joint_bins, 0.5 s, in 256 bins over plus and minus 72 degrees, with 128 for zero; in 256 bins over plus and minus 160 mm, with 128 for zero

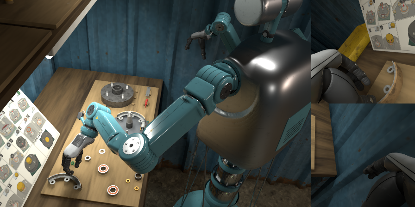R joints 37 17 -23 127 16 -115 32, 454 -171 253, 0 0 -100, 100 0 0, 96, tips 15 -12 123, 21 106 124, 4 106 125. L joints -1 62 -9 99 19 -105 117, 303 608 89, -5 16 -99, 30 -94 -17, 19, tips 15 -30 124, 21 -64 125, 4 -64 125. Torso joints 405. Base. Camera -364 869 962, 56 -54 -63, -65 -76 7

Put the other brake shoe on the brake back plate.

128 128 128 128 128 128 128 255 128 128 128 128 128 128 128 128 128 129 122 123 121 121 135 129 52 128 128 128 128 128 128 128 128 128 128 128 128 128
